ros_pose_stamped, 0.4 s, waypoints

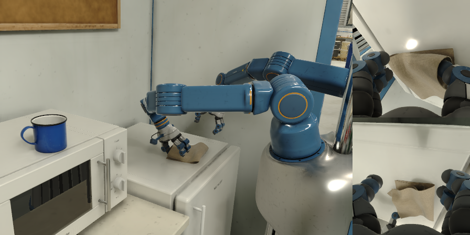R 590 178 945, 15 27 -95, -70 -66 -29, 84, tips 0 -54 116, 16 53 117, -15 52 118. L 427 371 896, -23 -46 -86, 78 44 -45, 59, tips 0 42 116, 15 -40 118, -15 -41 117. Camera -715 722 1426, 91 -27 -31, -27 -96 5
right_pose: {position: {x: 0.5903, y: 0.1785, z: 0.9455}, orientation: {x: -0.910, y: 0.385, z: -0.015, w: 0.153}}
right_gripper: {position: 0.0841}
right_thumb: {thumb_x: 0.0000, thumb_y: -0.0541, thumb_z: 0.1158}
right_index: {index_x: 0.0155, index_y: 0.0527, index_z: 0.1170}
right_middle: {middle_x: -0.0150, middle_y: 0.0525, middle_z: 0.1175}
left_pose: {position: {x: 0.4274, y: 0.3706, z: 0.8964}, orientation: {x: 0.455, y: 0.849, z: -0.267, w: 0.008}}
left_gripper: {position: 0.0594}
left_thumb: {thumb_x: 0.0000, thumb_y: 0.0415, thumb_z: 0.1161}
left_index: {index_x: 0.0155, index_y: -0.0401, index_z: 0.1177}
left_middle: {middle_x: -0.0155, middle_y: -0.0409, middle_z: 0.1174}

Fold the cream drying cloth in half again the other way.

right_pose: {position: {x: 0.5874, y: 0.1957, z: 0.9473}, orientation: {x: -0.939, y: 0.301, z: -0.049, w: 0.162}}
right_gripper: {position: 0.0577}
right_thumb: {thumb_x: 0.0000, thumb_y: -0.0400, thumb_z: 0.1159}
right_index: {index_x: 0.0155, index_y: 0.0379, index_z: 0.1170}
right_middle: {middle_x: -0.0150, middle_y: 0.0385, middle_z: 0.1175}
left_pose: {position: {x: 0.4300, y: 0.3722, z: 0.8944}, orientation: {x: 0.456, y: 0.849, z: -0.267, w: 0.008}}
left_gripper: {position: 0.0474}
left_thumb: {thumb_x: 0.0000, thumb_y: 0.0349, thumb_z: 0.1161}
left_index: {index_x: 0.0155, index_y: -0.0331, index_z: 0.1178}
left_middle: {middle_x: -0.0155, middle_y: -0.0344, middle_z: 0.1175}
